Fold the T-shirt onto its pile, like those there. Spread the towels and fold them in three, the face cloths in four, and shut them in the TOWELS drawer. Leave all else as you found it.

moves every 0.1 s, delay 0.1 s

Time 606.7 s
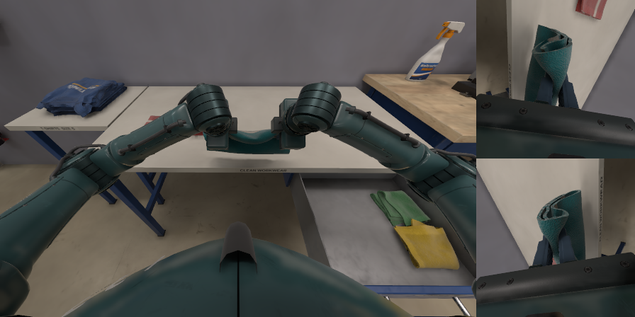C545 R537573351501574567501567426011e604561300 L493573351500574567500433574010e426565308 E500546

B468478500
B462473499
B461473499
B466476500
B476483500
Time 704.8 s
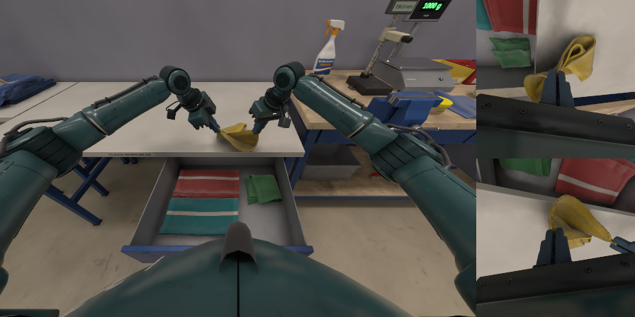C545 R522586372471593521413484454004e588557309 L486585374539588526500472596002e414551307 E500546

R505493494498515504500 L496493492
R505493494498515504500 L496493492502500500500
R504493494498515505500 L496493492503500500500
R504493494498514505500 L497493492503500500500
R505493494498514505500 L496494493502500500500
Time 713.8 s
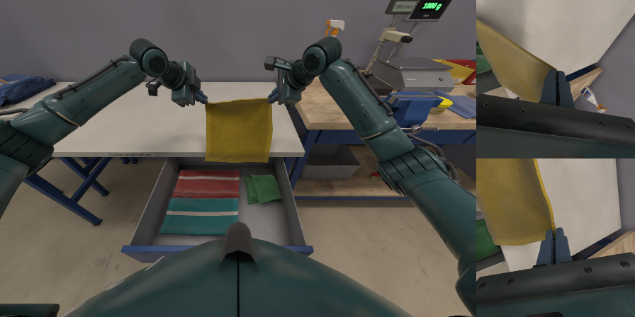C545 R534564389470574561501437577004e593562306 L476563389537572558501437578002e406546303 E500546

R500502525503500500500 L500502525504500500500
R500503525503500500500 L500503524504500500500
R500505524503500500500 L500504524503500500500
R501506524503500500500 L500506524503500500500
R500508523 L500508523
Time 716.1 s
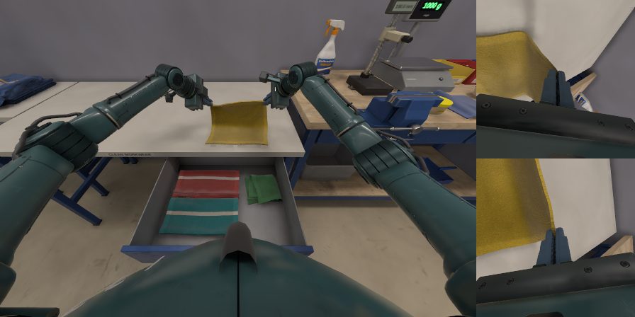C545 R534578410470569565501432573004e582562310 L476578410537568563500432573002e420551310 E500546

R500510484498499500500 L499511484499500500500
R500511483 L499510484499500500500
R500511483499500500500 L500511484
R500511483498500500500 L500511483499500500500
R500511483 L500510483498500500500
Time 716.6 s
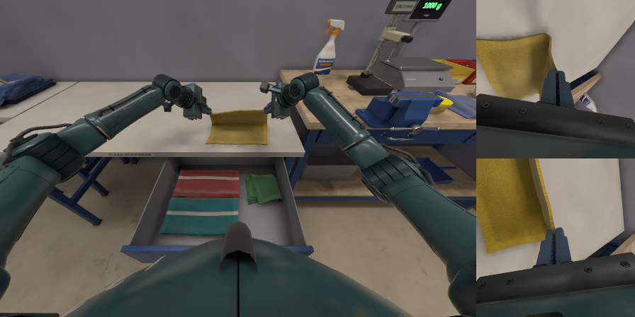C545 R534583401469570564501433574004e588569305 L475583402538569562500433574002e413554306 E500546

R500511483498500500500 L500511484
R500511484e510506492 L500511485498500500500
R499512484498500500500 L500512485
R500513485498500500500 L500512486498500500500
R500514485498500500500 L500514486
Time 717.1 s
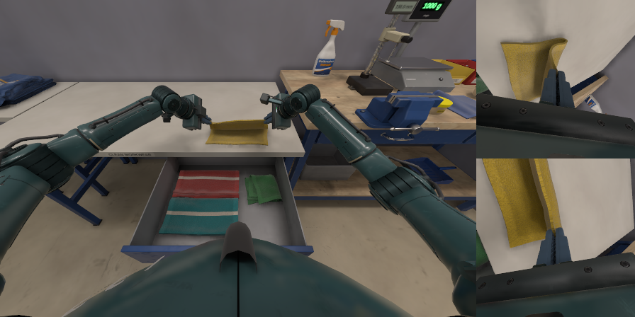C545 R534590393469572562501435576004e593573301 L475589393538571560500436576002e408558302 E500546

R500514487498500500500 L500514487498500500500
R500515487498500500500 L500515488498500500500
R500516488498500500500 L500516489498500500500
R500516490497500500500 L500516491498500500500
R500515492497500500500 L500515493497500500500
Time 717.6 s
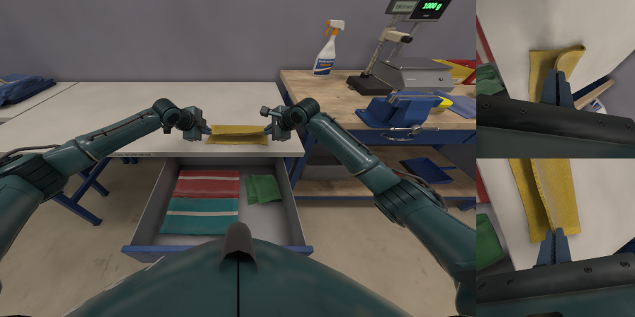C545 R534597385469575559501438578004e595578296 L475597386538573557500438579002e405561299 E500546

R500511495498500500500 L500512495497500500500
R500508497498500500500 L500508497498500500500
R500505498 L500504498
hold
R500500500
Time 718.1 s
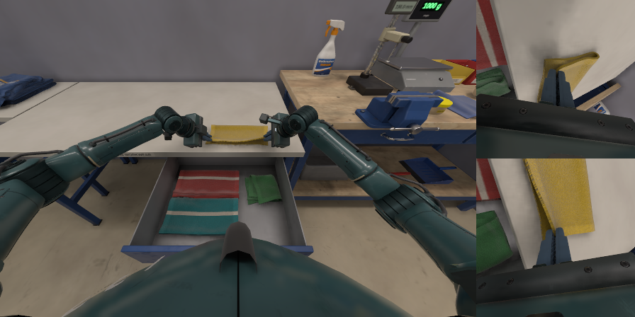C545 R534603383469577556501441581004e596580295 L475603384538575554500441581002e405563298 E500546

hold
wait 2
R500499500499500500506 L500500500498500500510
R500499500497500500515 L500499500496500500517
R500499500494499500500 L500498500494500500500
R500499499491499500509 L500498500492500500510
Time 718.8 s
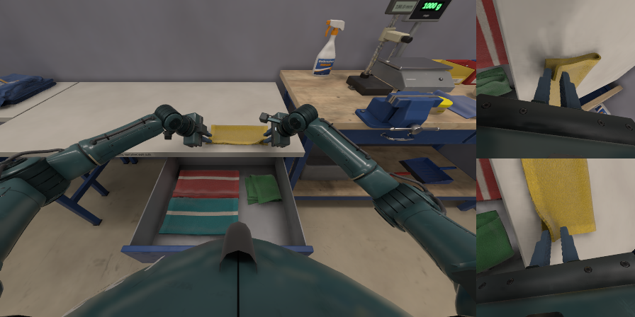C545 R534603383469579554501444583019e595579295 L475603384538577552500444583019e405562298 E500546

R500499499491500500500 L500499499491500500500
R500500498491500500500 L500500498491500501503
R500500498491499500500 L499500498492500501500
R501500497491499500504 L499500498492501500500
R501500494492500500500 L499501495491500500500
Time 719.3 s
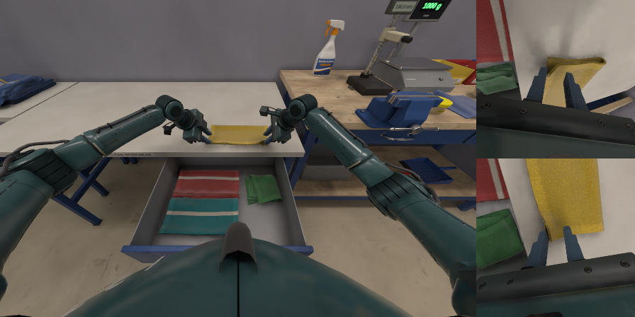C545 R534603382469586539500459591030e592576299 L475602383537584539500458591029e409560302 E500546

R502500492492500500500 L498500492491500500504
R502500490491500500500 L498500490491500500500
R502500489491500500504 L498500489491500500500
R502498485492500500500e504495501 L498498483492500500500e495494499
R502497482493500500500 L497496479493500500500
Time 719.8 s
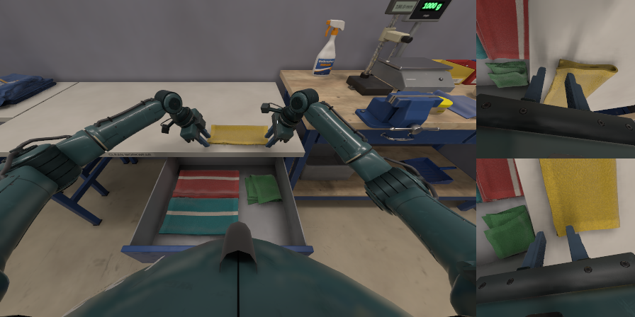C545 R535603377469591525500473596034e590574301 L474602378538589524500474596033e411559303 E500546

R502497486495500499500 L497497485
L499499495
hold
hold
hold
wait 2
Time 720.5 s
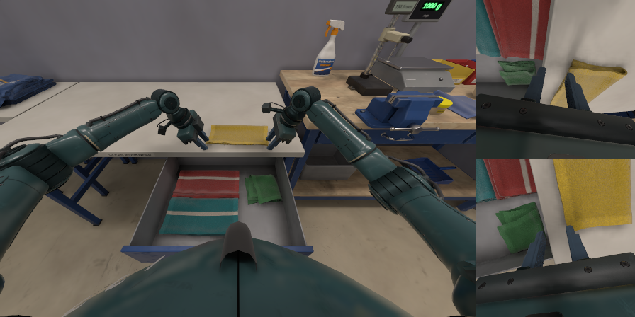C545 R535602372469593520500479598034e592573301 L473601373538590520500478598033e408557302 E500546

L501500500
hold
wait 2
R502494492501499499503 L503493499498500501505
R505488485503497498504 L506486499497500502509
R508485485505495496500 L511482500498500502500
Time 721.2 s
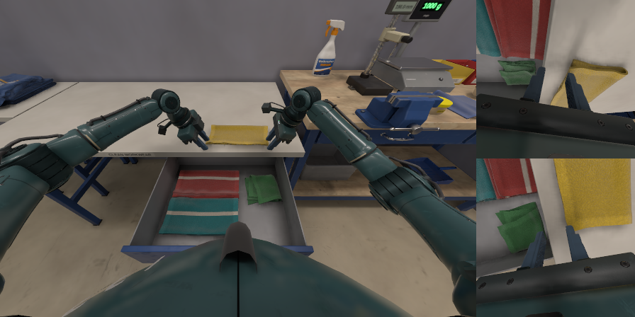C545 R536601371470593520499478598035e593573301 L474601373537591519500479598038e409557303 E500546

R508484488506494494503 L514482501498499502505
R507486489507491492500 L517485503498498502500
R506490488507489492503 L518490504497497501504
R506493487506487491500 L519495505496493500500
R506495488506486491500 L518496506496489499503
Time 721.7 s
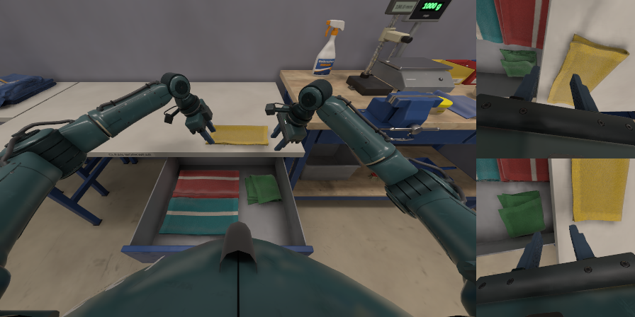C545 R539593364477593528483468593044e600571298 L482592374534593516498484599051e416552308 E500546

R505497489506486491500 L516497506496486499500
R504497490505487492503 L515498507496484499500
R503497491505488492500 L514499507496483498500
R503498492505488493500 L512499507496483498505
R503499493505488494500 L511499506497483498500
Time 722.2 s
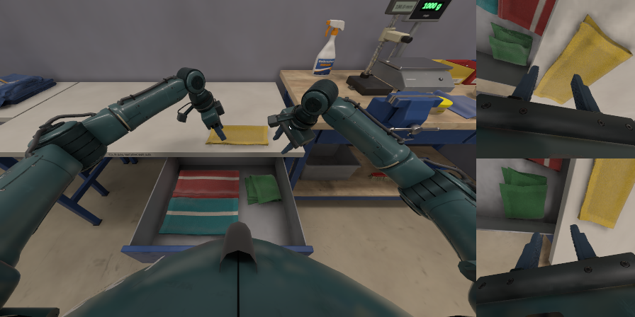C545 R542591358484593533455464582047e604569296 L491591377532593517472492596054e425551311 E500546

R503499493505488494503 L511499506498482498500
R503499493506488494500 L511499506498482498500e508497502
R502499493506488495500 L511499507498483498504e509496502
R502500494506488495500 L511499507499483498500e509497502
R502500494506488495503 L511500506499483498503
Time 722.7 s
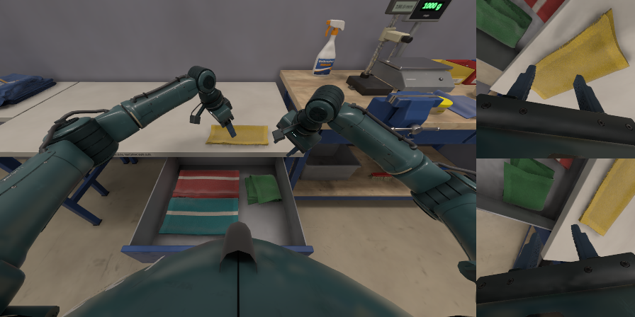C545 R543590354486591539434462565050e609568293 L496590381529593522443498582063e431550313 E500546

R502500493506486494500 L511500507500482499500
R501500492506485494500e511494493 L512501507500482500503
R502500492505486493500 L513501507500482500500
R502500492505486493504 L513502507500483500503
R502500492505486491500 L513504508500483500500
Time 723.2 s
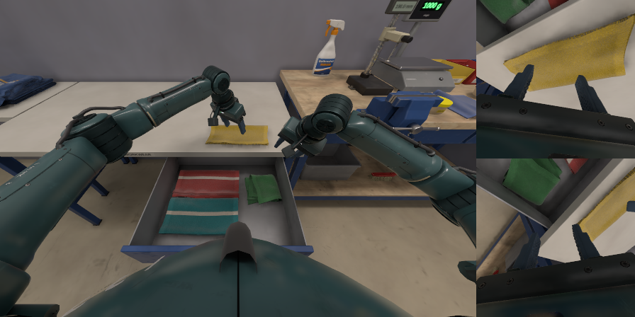C545 R544590351486588545416465542053e614565290 L503590385522593530419500559069e438548315 E500546

R501500492505486490500 L513506508500482500503
R501500493505487489500 L512507507500483500500
R501501493505488489504 L511507507500483500500
R501501493505489488500 L512508508501483500500
R502501493505489487500 L512509508501483500504
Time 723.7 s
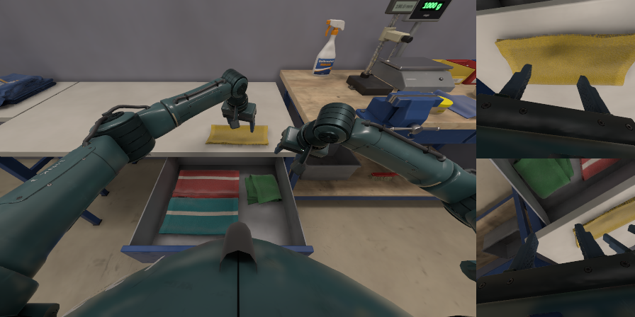C545 R545590346490586550404479516061e616564288 L509593389511593535405500530075e451548315 E500546

R501501494506490488500 L510509507500485500500
R501501495506492490503 L509509506500487500500
R500501496504495492500 L507507505500490500500
R500501497503496494500 L505505504500493500500
hold
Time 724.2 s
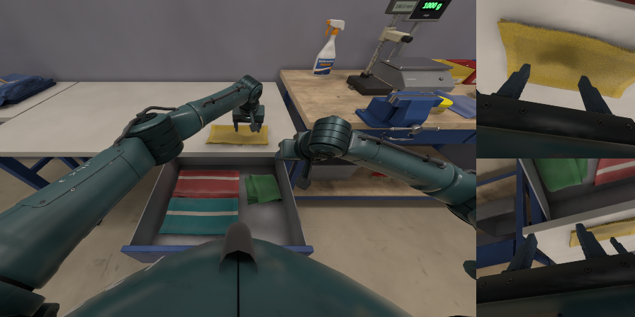C545 R546591343498582557400499499064e616563289 L515598392502593537400500504079e467547313 E500546

L501500501501499500500
L500500500
hold
hold
L500502501
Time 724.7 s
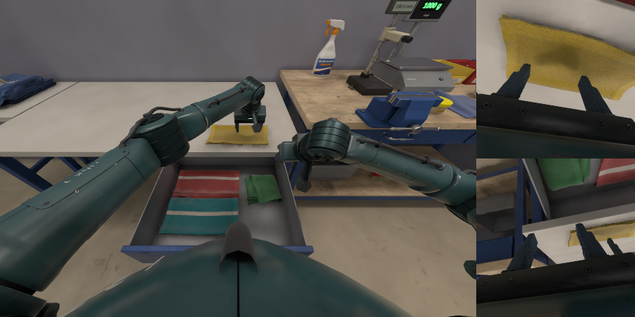C545 R546591343499581559400501497064e616563289 L515599393500593538400500500079e469547313 E500546

L499504502
L498507503501500500500
L497508504
L497509504501500501500
L498509504502500501500
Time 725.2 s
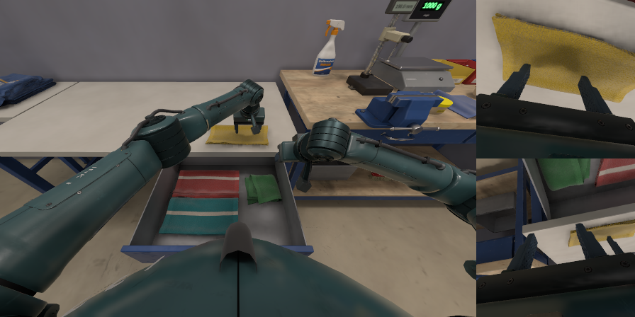C545 R546591343499581559400501497064e616563289 L514601394500592538400500500079e469548312 E500546

L498507504
L498505503
hold
hold
hold
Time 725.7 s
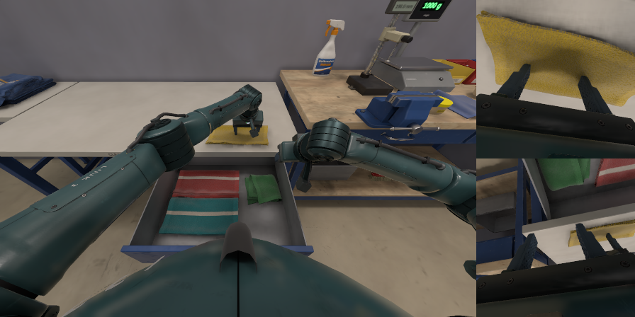C545 R546591343499581559400501497064e616563289 L513605395499592540400499500079e471549312 E500546

hold
L500501501
L500502501
L500503500
hold
L500503500
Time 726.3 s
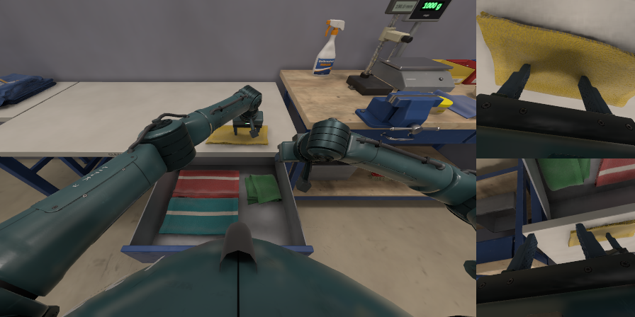C545 R546591343499581559400501497064e616563289 L513605396499592540400499500079e472550312 E500546

L500503500
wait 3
L500503500
L500503500500502500500
L499503500500505499500
L499503499500507499500
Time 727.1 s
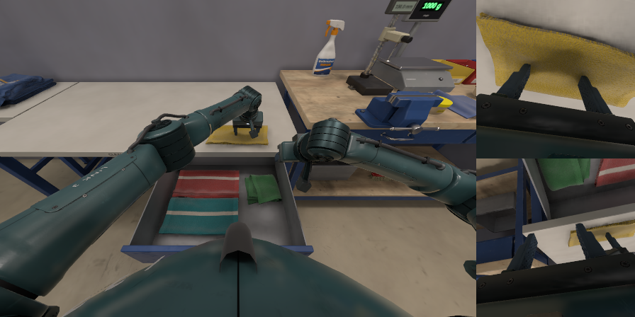C545 R546591343499581559400501497064e616563289 L513605396500591541400499502079e471550312 E500546

L498502499500508500500
L498503500500509500500
L499503500500510500500
L499503499500510500500
L498503499500510500500
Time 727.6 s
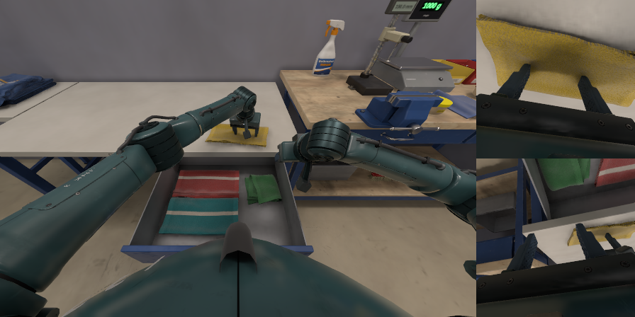C545 R546591343499581559400501497064e616563289 L513605396507591541402500518079e465552313 E500546

L498503499500510500500
L498503499499510500500
L498503499499510500500
L498503499500510500500
L498503499500510500500
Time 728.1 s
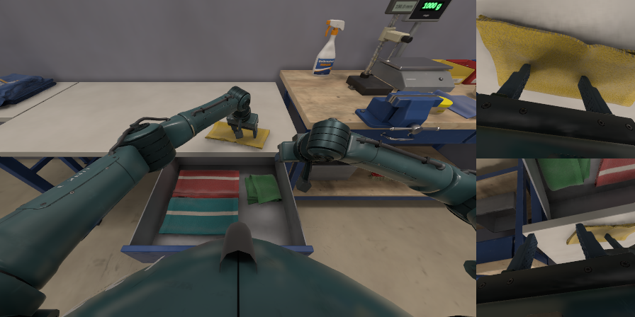C545 R546591343499581559400501497064e616563289 L512605395515591539407500535078e460553314 E500546

L498503499499510500500
L497503499499510500500
L497503499500510500500
L498503499500510500500
L498503498499510500500
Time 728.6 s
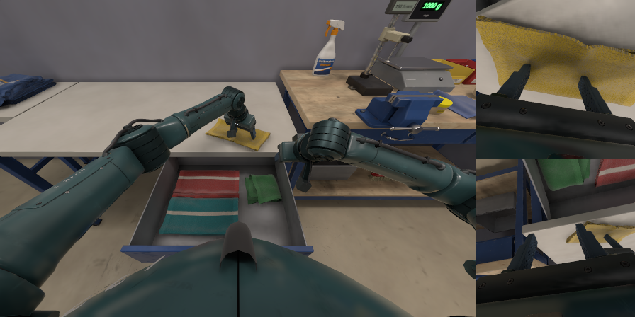C545 R546591343499581559400501497064e616563289 L512605394521591535414500552078e456554314 E500546

L497503498499510501500
L497503498499510501500
L497503498500510500500
L498503498500508500500
hold
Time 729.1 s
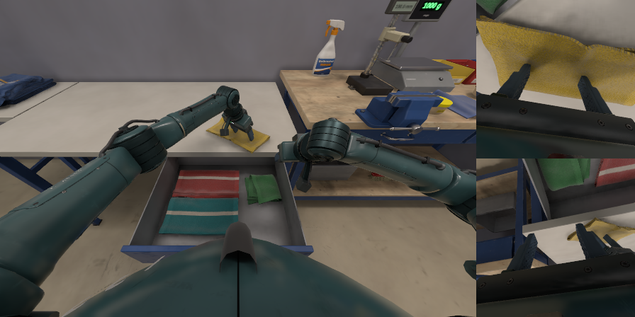C545 R546591343499581559400501497064e616563289 L511605393527591531425500566078e454555314 E500546

L499503500
L499503500499501500500
hold
hold
hold
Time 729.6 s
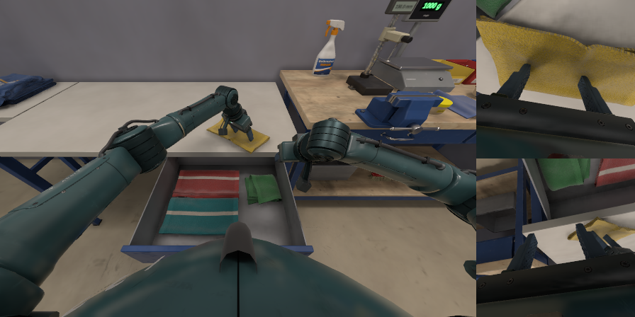C545 R546591343499581559400501497064e616563289 L511605393528591530427500568078e454555314 E500546

hold
L499503500500502501500
L499503499500504501500
L498503499499506500500
L498503498499508500500
L498503498500509501500
L498503498500509501500
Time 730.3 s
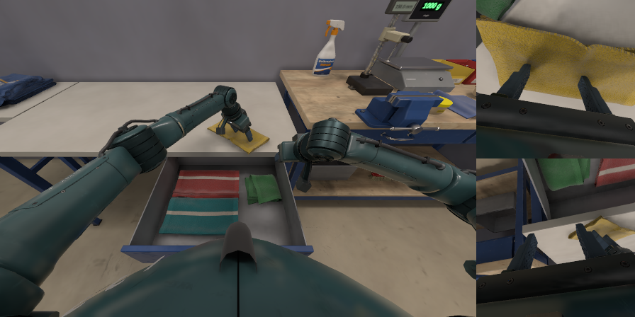C545 R546591343499581559400501497064e616563289 L510605393530591527433500574078e454555314 E500546

L497503498499509500500
L497503498499509500500
L498503498499509501500
L498503498500509501500
L498503498500509500500
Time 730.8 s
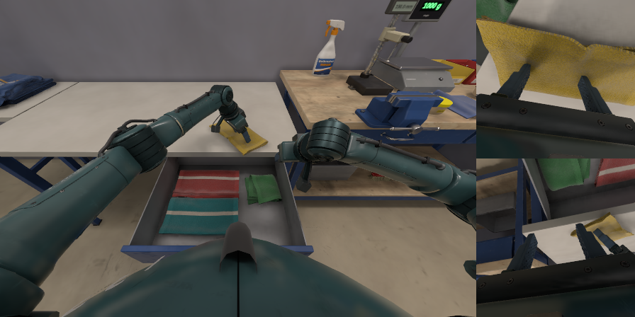C545 R546591343499581559400501497064e616563289 L509605392533592522445500584078e455554314 E500546

L498503498499509500500
L498503498499509501500
L498503497500509501500
L498503497500509501500
L498503498499509501500
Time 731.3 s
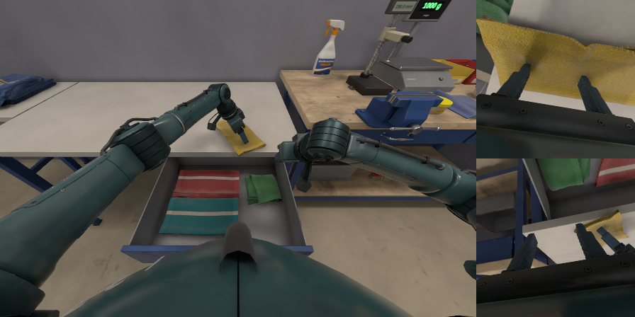C545 R546591343499581559400501497064e616563289 L509605391536592516459500591078e456553314 E500546

L498502498499509501500
L499502498500509500500
L499503498500509500500
L499503498499509501500
L498503497499509501500
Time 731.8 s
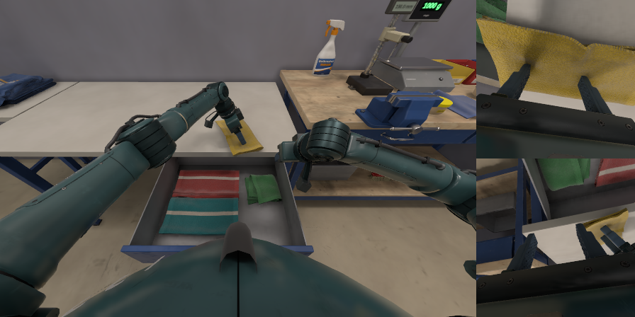C545 R546591343499581559400501497064e616563289 L508605390537592510475500597078e461550314 E500546

L499503496500506501500
hold
hold
hold
hold
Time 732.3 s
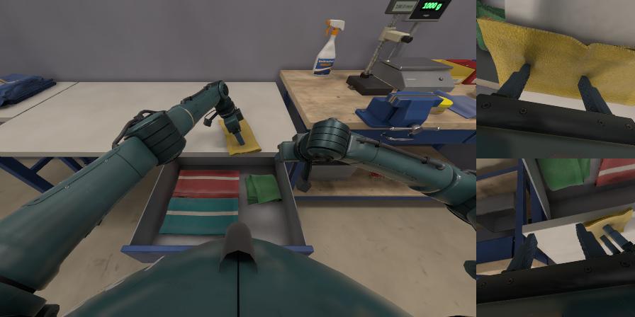C545 R546591343499581559400501497064e616563289 L508605389537593507483500599078e466547313 E500546

L499503498
L499503496499501500500
L498503495499502499500
L498502493499503499500
L497503492500504499500
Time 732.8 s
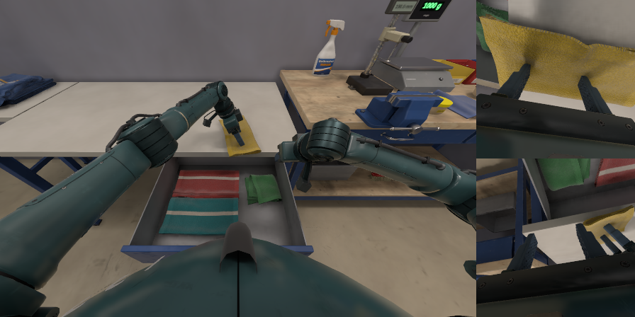C545 R546591343499581559400501497064e616563289 L507605388538592506485500599079e461550314 E500546

L497503491500505500500
L497503491499506500500
L497503492499507500500
L498503494499508500500
L498503496499507500500
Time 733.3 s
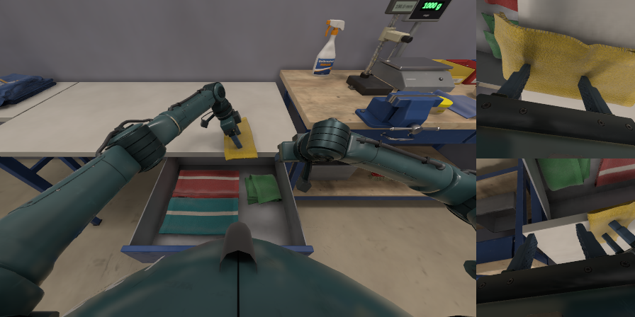C545 R546591343499581559400501497064e616563289 L506605384539592502495500600079e454554314 E500546

L498503497500505500500
L499503497500504500500
hold
hold
hold
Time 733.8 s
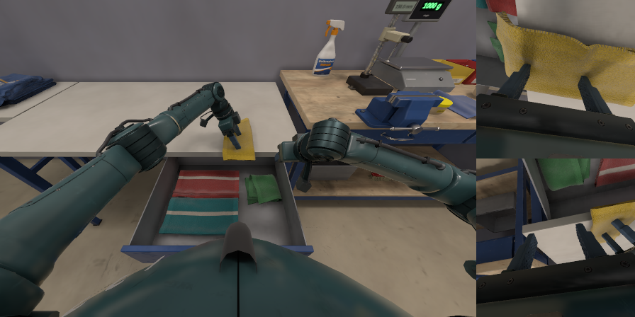C545 R546591343499581559400501497064e616563289 L506605383539592499502500600078e454554314 E500546

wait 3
R499500500501498498500 L500499499
R498501500503496496503 L499494499499500501500
R497501499504493494500 L499487499
R497501498505491493503 L499482499
R496502498505490491500 L497481499
R494502499504489489500 L496483499501500501500
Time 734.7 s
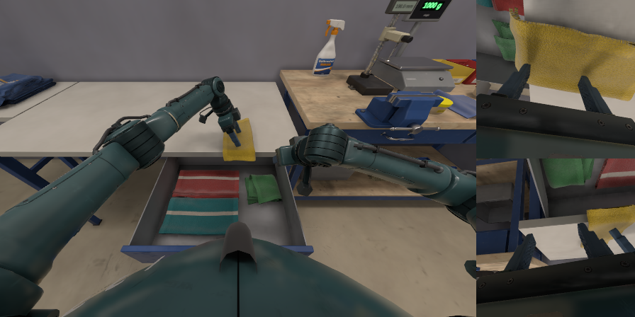C545 R544591343500578563401510488070e616563289 L505601382539592499502501600079e453552315 E500546

R493502499504488489500 L494486497502500501500
R493503499504488489504 L491487496502500500500
R493504499505488488500 L488489494503500500500
R492504500505489488500e495496507 L487491493504500500500
R491504500505489489500 L485492491504499500500
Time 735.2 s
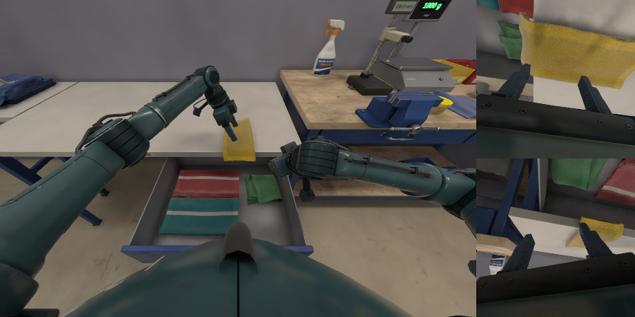C545 R541592342501572569410531469074e614562291 L501593381538593502502497600079e444552315 E500546

R491504500506489489504 L484491491504499500497
R490505499507489489500 L482492490505500501500
R488505500508490490500 L482491489505500501500
R487506500508490489500 L482491487505499500500e471502492
R487507500507490488505 L482491486504500501500e471500490
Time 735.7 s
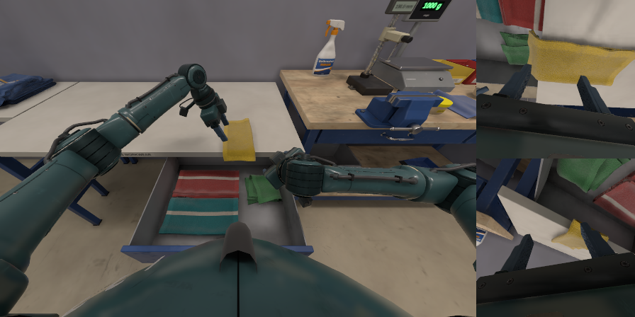C545 R536595342501563578426553458078e610562295 L493588375537592511501488599076e428556311 E500546

R486507501507491488500 L482491484504500501500
R485507503507492488500 L482491483504500501497
R484508503506492487500 L482492482504500502500
R485508502506492487503 L482492482504500502500
R485509502507493487500 L482493481504500502500
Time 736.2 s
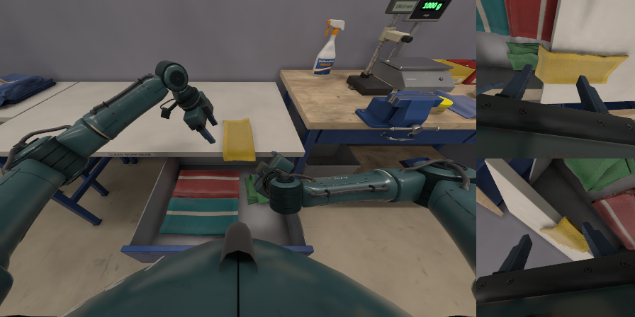C545 R528599343500552585449573455083e603564300 L483583367535592520500479598073e413556305 E500546

R485509503507493487500 L482494480504500502500
R485509503507493488500 L482495479504500502500
R486508503507494489503e482499509 L482496479503500501497
R486508503506496490500 L482497479503500501500
R487507504506497491500 L482499479503499502500
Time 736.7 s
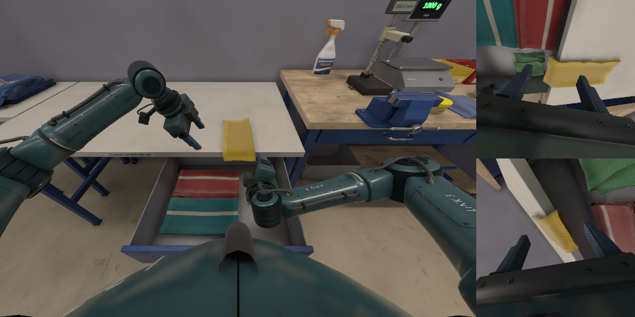C545 R520603344500541591474588461089e593566304 L473580356532591527501471596070e400556297 E500546

R488507504506497492500 L482500478502499502500
R489506504506497493500 L483500478502499502497
R490506505505497494500 L483499478502500502500
R490506505505498494503 L484500478502500502500
R490506505504498494500 L484500478501499502500
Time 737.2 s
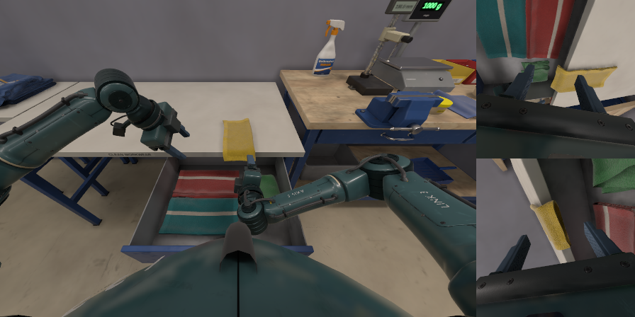C545 R513607347500530595489595470089e584568307 L463580344528590532501466594067e390555287 E500546

R491506505504498495500 L484500478501499502500
R492506505503499496500 L485500478501500502500
R493505504503499496500 L487500480501500502497
R495503503502499497500 L490500485
R497503503 L493500490
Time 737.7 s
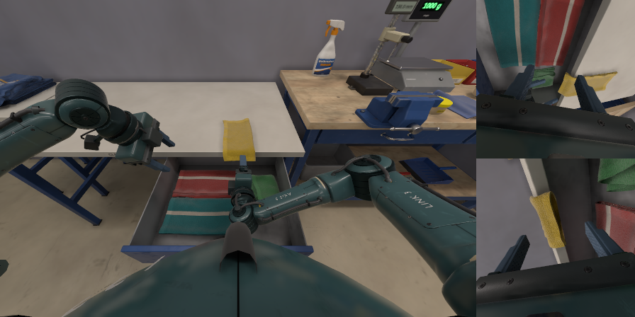C545 R509610349500523597499597477092e578569308 L455579333524590535501463593065e381553275 E500546

R498501502500500499500 L496500495500500500500
hold
R500500500 L500500500
hold
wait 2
R500500503
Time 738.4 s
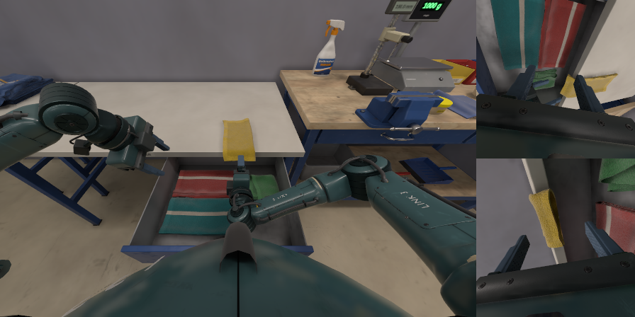C545 R508610350500522597501597478092e576570308 L453579330524590535501463593064e379552272 E500546

R500501508501500501500
R499501513
R499501516501500500500e497496502
R498500519501500500500e497495503
R499500521e497495503
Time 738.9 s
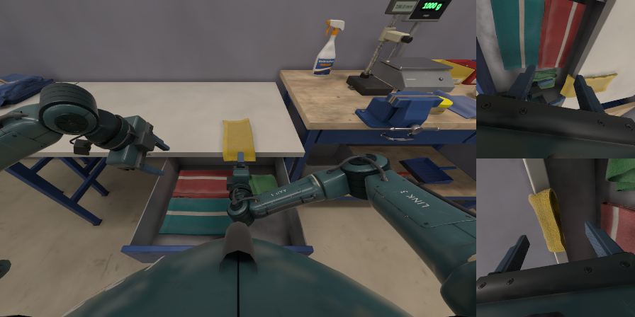C545 R507611356500521598500598479092e576569308 L453580330524590535501463593064e379552272 E500546

R499500522
R499499521
R499499519
R500499518
R500499514
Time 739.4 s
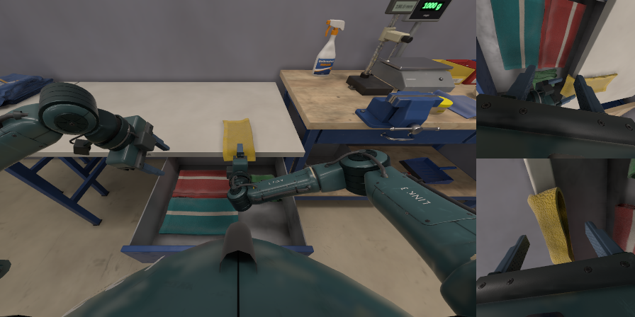C545 R507611367500521598500598479092e575567309 L453579330524590535501463593064e379552272 E500546

R500499509500500500488
R500499504
R500498500500500500482
R500496498
R500494496500500500484
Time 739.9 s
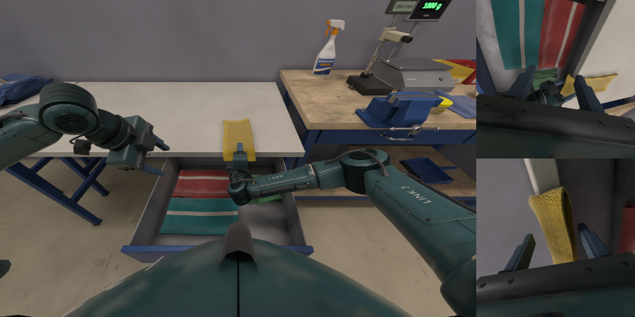C545 R507610370500521598500598479068e574566310 L453579330524590535501463593064e379552272 E500546

R500494495
R500495496500500500479
R500497496
R500498496500500500476
R500499497e499497501
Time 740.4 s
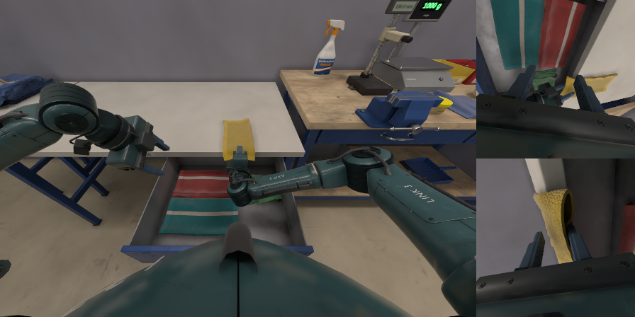C545 R507607368500521598500598479034e575565310 L453579330524590535501463593064e379552272 E500546

R500499498
hold
hold
R500500500500500500490
R500500500500500500490
